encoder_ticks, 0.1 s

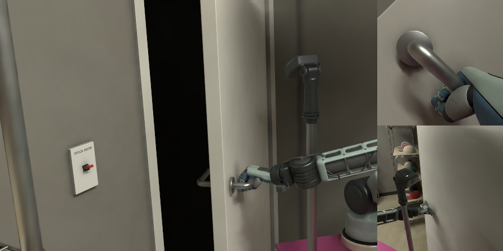R joints -12 -52 81 125 -43 17 101, 130 450 957, 40 51 -76, 49 58 65, 0, tips 10 39 101, 16 41 105, 2 40 104, -11 39 102, -23 45 91. Camera -1296 854 1529, 96 -17 -23, -18 -98 -6
1908,1461,2970,3474,1563,2246,3201,0,10,39,101,16,41,105,2,40,104,-11,39,102,-23,45,91

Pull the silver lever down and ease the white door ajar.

1882,1465,2963,3478,1562,2273,3185,0,16,60,89,16,26,97,4,34,101,-10,38,102,-23,43,92
